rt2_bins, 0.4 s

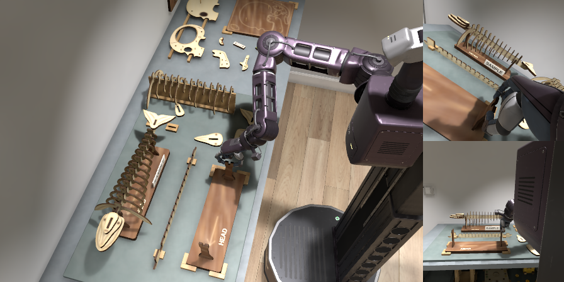R 469 0 129, 3 19 -98, 98 -18 -1, 15, tips 13 19 91, 14 57 92, 5 38 53, -8 36 47, -19 35 43. Base. Camera 459 735 1289, 5 -58 -81, -100 -10 0

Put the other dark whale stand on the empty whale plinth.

0 128 128 125 128 128 128 254 127 133 126 129 124 125 128 128 128 128 128 128 128 128 128 128 128 128
